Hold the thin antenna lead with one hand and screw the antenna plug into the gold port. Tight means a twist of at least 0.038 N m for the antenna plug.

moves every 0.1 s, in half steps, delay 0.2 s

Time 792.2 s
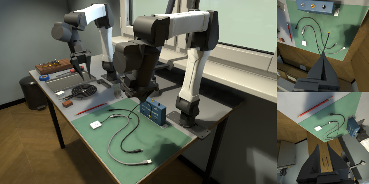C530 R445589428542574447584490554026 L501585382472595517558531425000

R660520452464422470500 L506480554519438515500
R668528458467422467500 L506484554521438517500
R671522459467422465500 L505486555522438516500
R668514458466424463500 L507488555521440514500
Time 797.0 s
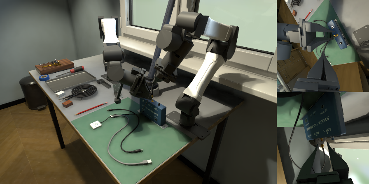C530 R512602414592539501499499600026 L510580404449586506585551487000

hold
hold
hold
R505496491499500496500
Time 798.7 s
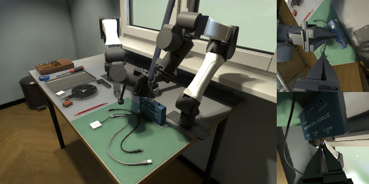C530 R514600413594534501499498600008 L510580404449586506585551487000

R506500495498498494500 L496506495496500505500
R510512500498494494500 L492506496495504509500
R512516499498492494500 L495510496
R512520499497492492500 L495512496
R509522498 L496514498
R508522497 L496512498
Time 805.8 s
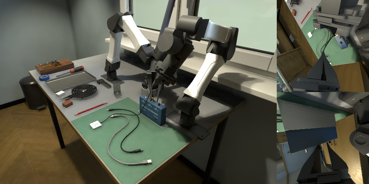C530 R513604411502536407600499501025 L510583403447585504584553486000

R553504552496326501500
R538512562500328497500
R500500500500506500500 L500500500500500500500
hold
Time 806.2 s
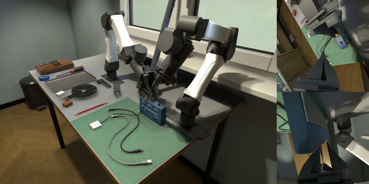C530 R515604412554536424582500558025 L510583403447585504584553486000

hold
hold
hold
hold
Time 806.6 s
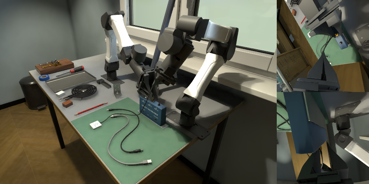C530 R514604412547536419586501550025 L509583403448585504584552486000

R502500499499502498500
R507500502500496500500
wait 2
R509480508492482496504
R511466511487468493500
R516478518494448495500
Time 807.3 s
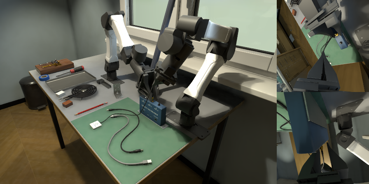C530 R514604412545536419587501549025 L509583403448585504584552486000

R516494523499428498500
R515500529502412499500
R514506535503398500500
R513510536504392499500
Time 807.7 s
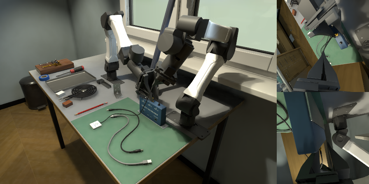C530 R514604413560535428577500564029 L509583403448585504584552486000

R509518538506392498500
R505524542509400495500
R502524542512410496500
R503518533509426495500
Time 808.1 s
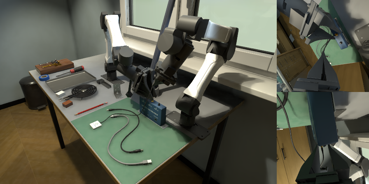C530 R514603412584535458544502590029 L509583403448585504584552486000

R502512522506442495500
R500510513505460496500
R499510506505474496500
R497510502
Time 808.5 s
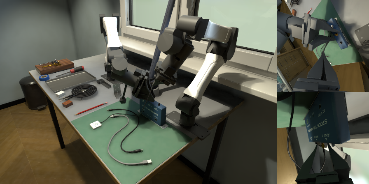C530 R514603412593534486514502599029 L509583403448585504584552486000

hold
hold
R497510502
R497506500503498498479
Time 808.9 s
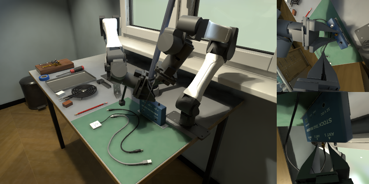C530 R514603412594534493506502600029 L509583403448585504584552486000

R495492496499500498500
R494476492493508498500
R496466472490528497500
R497456454488556494500
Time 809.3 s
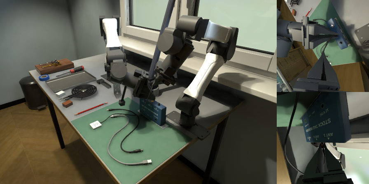C530 R514603413594534494506502600008 L510583403448585505584552486000

R492452448487584493500
R484450444489610489500
R472454448492628486500
R462460454495642484500
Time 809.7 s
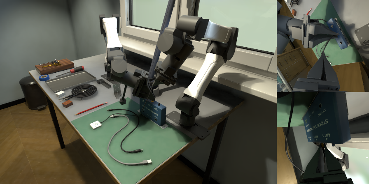C530 R515603412591534477524502597008 L510583403448585505584552486000

R453466466496648482500
R448478475498652484500
R443498486501652492500
R442516494506650498500
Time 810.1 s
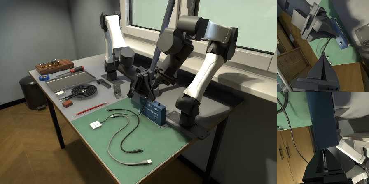C530 R514603411566534433571501571008 L510583403448585505584552486000

R444524506507646502500
R447526513506640505500
R458524518506626508500
R469520519503608508500
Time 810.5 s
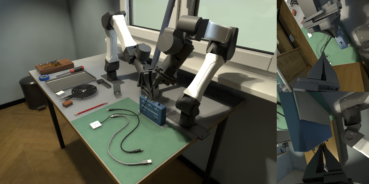C530 R512603411518534408598498518008 L510583403448585505584552486000

R487516513499580506500
R502512506500552503500
R508512504500530500500
R510512503502516499500
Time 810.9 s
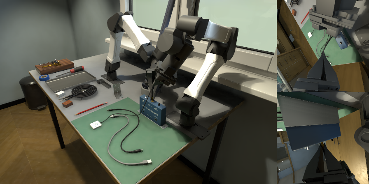C530 R511603411473535410596499471008 L510583403448585505584552486000

hold
hold
R519526505506496498520
R528532506508486497500
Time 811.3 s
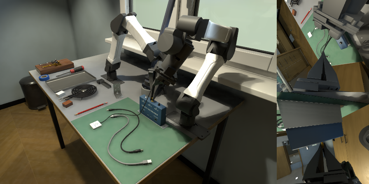C530 R511603411465534413593499462008 L510583403448585505584552486000

R536502495501466494500
R543468487491446492500
R544452488486420495500
R549444495484396495500
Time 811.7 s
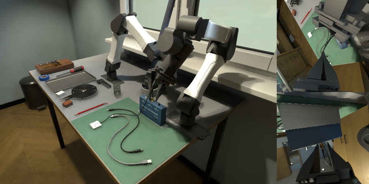C530 R512604411469535412594498466028 L510583403448585505584552486000

R550446502483380498500
R546450510482370499500
R543454517480366500500
R541466527484364502500
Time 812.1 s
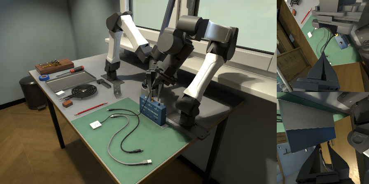C530 R513604412504536407600498504028 L510583403448585505584552486000

R539488533491362502500
R532510541500364503500
R525518549503366500500
R519524551506368501500
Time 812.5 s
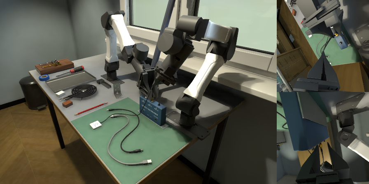C530 R513603411551534421584500554028 L510583403448585505584552486000

R515524549509374498500
R507524548509384495500
R503518540509402493500
R502514532508420494500
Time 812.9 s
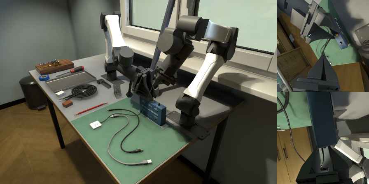C530 R514603412583535458545502589028 L510583403448585505584552486000

R502510519506444495500
R502508509504464495500
R499508508
hold
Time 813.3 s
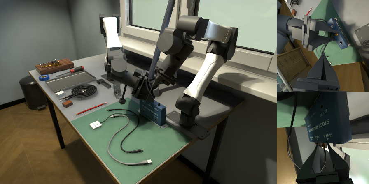C530 R514603412593535486514502599028 L510583403448585505584552486000

hold
hold
hold
R496508495504498499480
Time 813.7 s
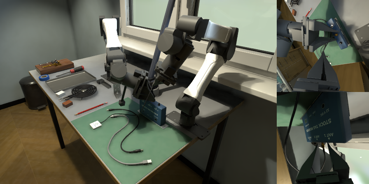C530 R514603413594534493506502600028 L510583403448585505584552486000

R497506487502500499500
R499500476499508498500
R499478466493530498500
R498456451488556494500
